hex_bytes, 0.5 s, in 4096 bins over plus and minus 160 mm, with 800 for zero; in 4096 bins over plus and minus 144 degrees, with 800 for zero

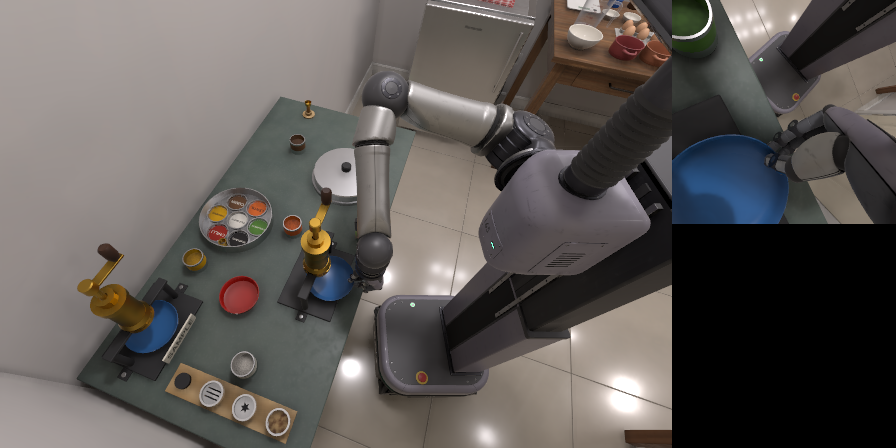R 65 753 313, -59 81 7, 81 59 -5, 0, tips 13 33 104, 20 45 105, 5 44 105, -8 36 47. Base. Camera 1652, 2 84 54, 100 -3 0

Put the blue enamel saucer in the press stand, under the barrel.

84F7428F2800800800FFF7EB800803800800800800800800800800800800800800
